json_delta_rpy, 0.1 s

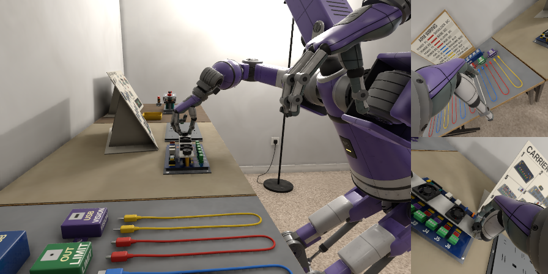R 536 -245 71, 1 0 -100, 99 11 1, 20, tips 15 28 125, 25 62 126, 6 64 126, -10 40 66. L 348 368 259, 0 0 -100, -100 0 0, 96, tips 15 12 123, 21 -106 124, 4 -106 125, -13 -107 122. Base. Camera 569 740 317, -11 -96 -26, -99 11 1

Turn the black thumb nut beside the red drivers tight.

{"right": {"position": {"x": 0.2, "y": -0.3, "z": 0.1}, "rotation": {"roll": 0.1, "pitch": 0.0, "yaw": -10.8}, "grip": 0.04, "thumb": {"thumb_x": 1.0, "thumb_y": 8.8, "thumb_z": -2.9}, "index": {"index_x": -0.9, "index_y": -3.5, "index_z": -1.7}, "middle": {"middle_x": 0.0, "middle_y": -4.1, "middle_z": -2.0}, "ring": {"ring_x": 0.0, "ring_y": 0.0, "ring_z": -2.1}}}
